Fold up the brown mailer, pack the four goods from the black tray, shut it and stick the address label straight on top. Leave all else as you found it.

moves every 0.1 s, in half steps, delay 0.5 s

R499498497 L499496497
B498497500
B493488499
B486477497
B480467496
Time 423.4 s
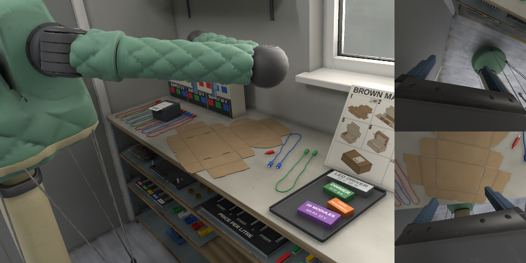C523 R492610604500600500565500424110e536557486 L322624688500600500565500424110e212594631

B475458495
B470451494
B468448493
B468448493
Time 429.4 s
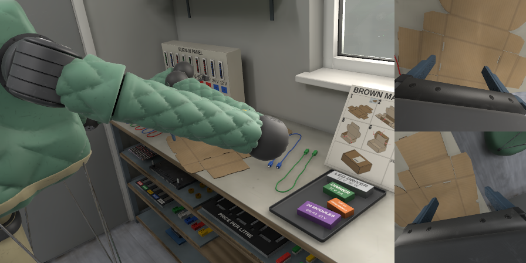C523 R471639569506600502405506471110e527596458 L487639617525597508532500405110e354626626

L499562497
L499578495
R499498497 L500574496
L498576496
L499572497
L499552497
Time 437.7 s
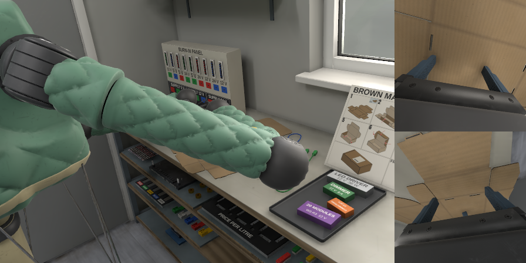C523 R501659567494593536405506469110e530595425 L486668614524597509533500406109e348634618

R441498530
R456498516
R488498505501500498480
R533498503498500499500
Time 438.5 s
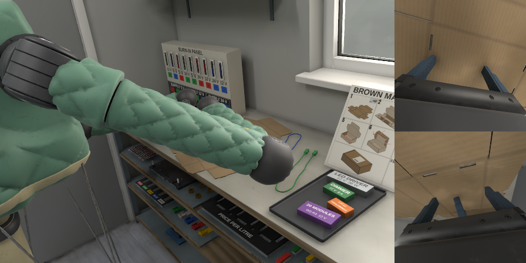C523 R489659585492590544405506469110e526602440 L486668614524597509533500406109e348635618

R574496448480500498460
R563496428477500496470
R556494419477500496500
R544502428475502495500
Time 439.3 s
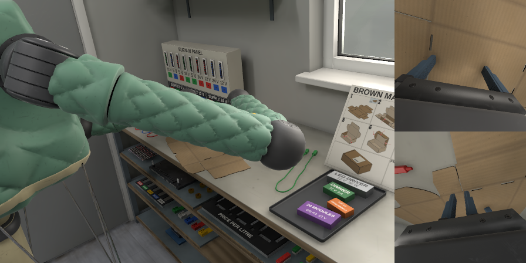C523 R522659572493597524405501469020e533589434 L486668614524597509533500406109e348634618

R501504494495502497500
R498498499
hold
hold
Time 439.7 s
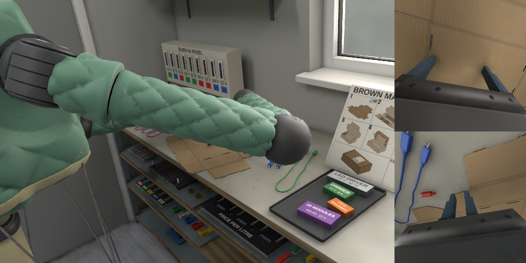C523 R529663561501600504403502474020e534586435 L486668614524597509533500406109e348634618

hold
hold
hold
R498498503
hold
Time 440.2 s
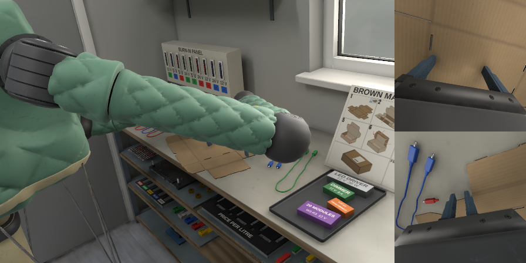C523 R529663560502600501403503475020e534586435 L486668614524597509533500406109e348634618

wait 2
R451482504505494496540
R403470508509488489540
R384472513510486483540
R382482519509484480540
R382494524509482477540
R385502526507482476537
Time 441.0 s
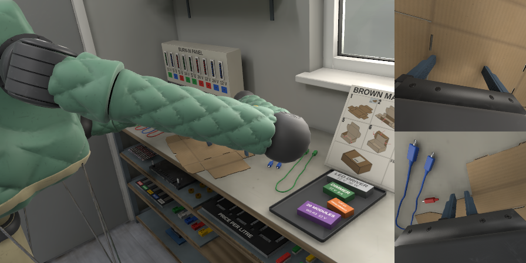C523 R528663560503600502403503475020e534586435 L486668614524597509533500406109e348634618

R384504528506482474500
R384504528506480474500e479524580
R388504525506482474500e477522584
R391502524507482476500e472526583
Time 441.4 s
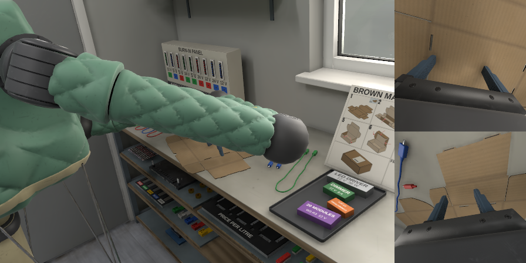C523 R504658563515598511408518465083e533589440 L486668614524597509533500406109e348634618

R433500516504488486500
R476498505
hold
hold
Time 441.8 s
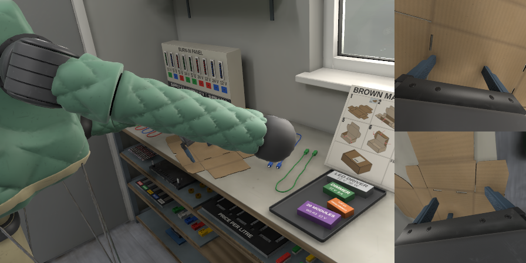C523 R479659569532593519419537454109e528594457 L486668614524597509533500406109e348634618

hold
hold
hold
hold
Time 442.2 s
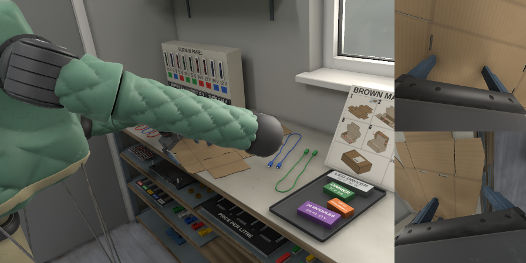C523 R467659572539589523427545449109e526597463 L486668614524597509533500406109e348635618

R501500498
hold
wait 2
R504516498502500497500
R508532498503500495500
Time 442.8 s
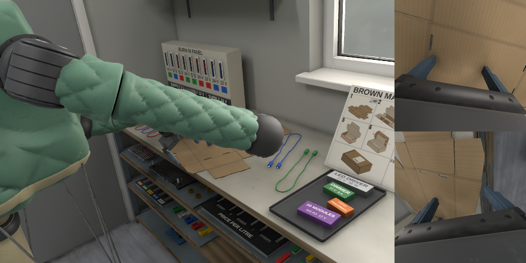C523 R467659572539589523426545449109e526597463 L486668614524597509533500406109e348635618

R510526499503500495500
R511508502503500495500
R508498502501500494500
R506492501
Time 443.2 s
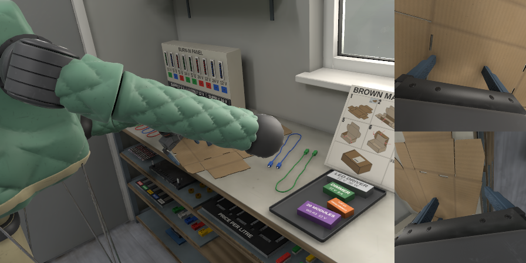C523 R468661572539589524427546450109e526597463 L486668614524597509533500406109e348635618

R503488502505500499500
R503482499509500501500
R505478499514500504500
R508476498520502509500
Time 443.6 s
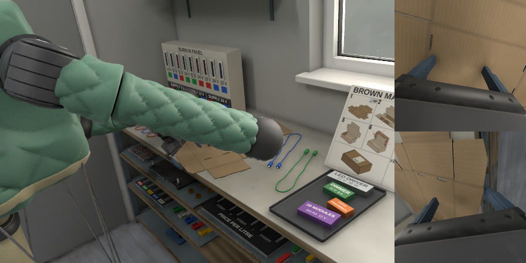C523 R470664572543587525429550450109e525598462 L486668614524597509533500406109e348635618

R512474495522504513500
R516470496520504517500
R520466498519504518500
R523464500517504519500
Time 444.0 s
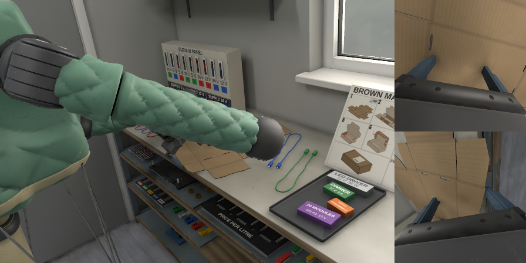C523 R471661572542585531428552454110e526598459 L486668614524597509533500406109e348635618

R526466503512502519500
R533468507508500518500
R547470511504502521500
R562474513502504524500e519462467
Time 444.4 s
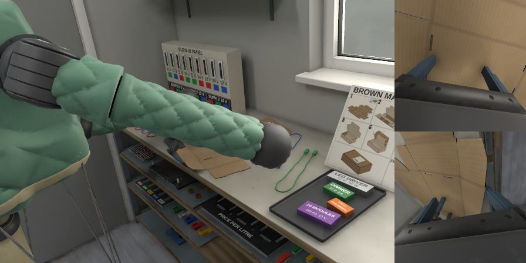C523 R473656571532585542420548464110e528597447 L486668615524597509534500406109e348635618

R574494520498502527500
R581514524492500530500
R577536526491500532500
R572552523490500529500
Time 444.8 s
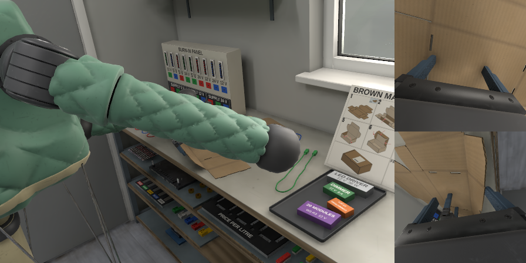C523 R480650573520586547413537469110e531593438 L486668615524597509534500406109e348635618

R551554516494500518500
R532544509
R519528504
R509516501
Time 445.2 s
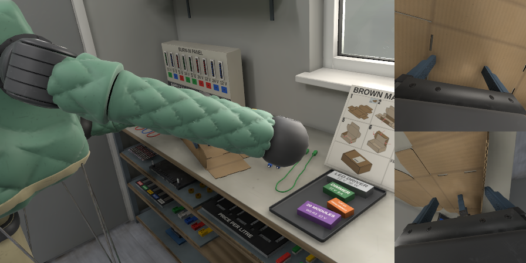C523 R495652577500590543406515469110e534588435 L486668615524597509534500406109e348635618

R477492491499500490500
R441474477497500489500e503494502
R418476462496500491500e501498498
R418490445493500492500e497504489
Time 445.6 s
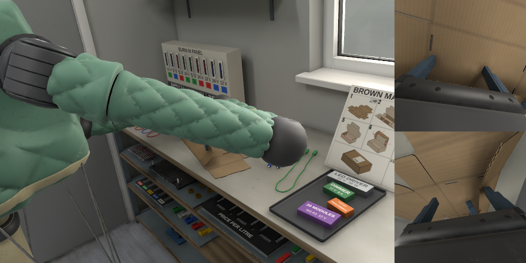C523 R501659579489591540405503468110e533589436 L486668615525596509534500406109e348635618

R447508428490500494500e497504470
R485516419490502497500e500496452
R524518435492502498500
R551512465
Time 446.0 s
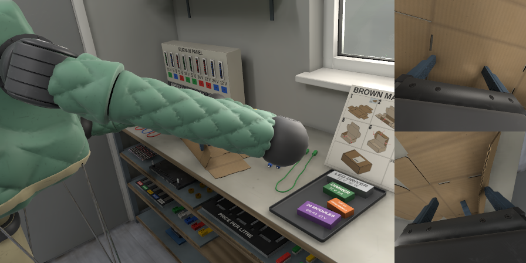C523 R492655575493592538405506468109e534588435 L486668615524597509534500406109e348635618

R561506499500498500500
R561500526503498502500
R552498549506500501500
R536498561508500502500
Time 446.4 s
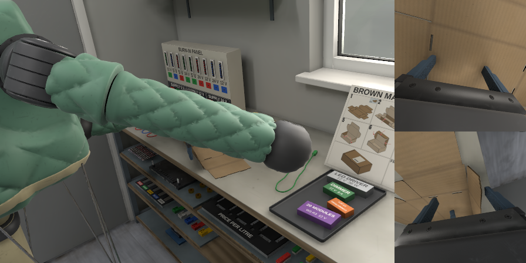C523 R487658560496594533405507469109e533588426 L486668615524597509534500406109e348635618

R516498567508500502500e500508548
R498498571511500502500e496512555
R475498567511500502500e492520553
R458498561510500503500e489526551
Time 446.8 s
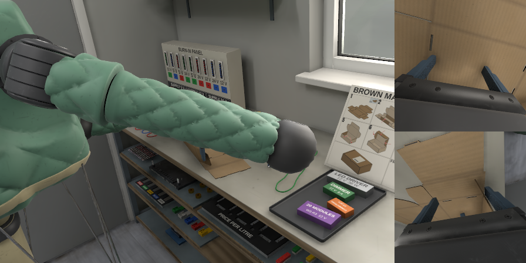C523 R500659564495594534405506468110e534586425 L486668615524597509534500406109e348635618

R446498545506500501500e487526546
R440498532504500500500e487522539
R458498517
R490498506500502500481
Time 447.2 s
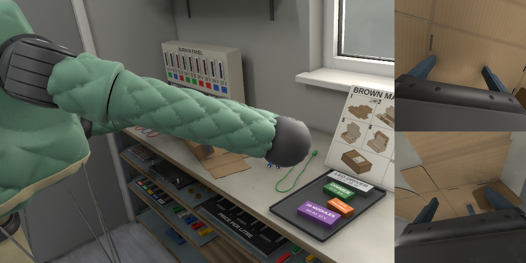C523 R500659578492591541406506468109e533588435 L486668615524597509534500406109e348635618

R534498501497502501500
R574500504493502500500
R594500506491502499500
R592498501491502499460
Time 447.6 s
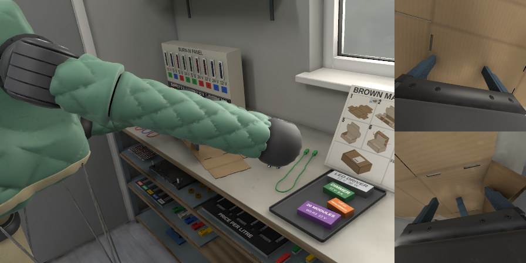C523 R490659586492590543405507468109e531592443 L486668615524597509534500406109e348634618

R584498475487500499460
R574496448480500498460
R562496430477500496469
R555494421475500495500e515464474
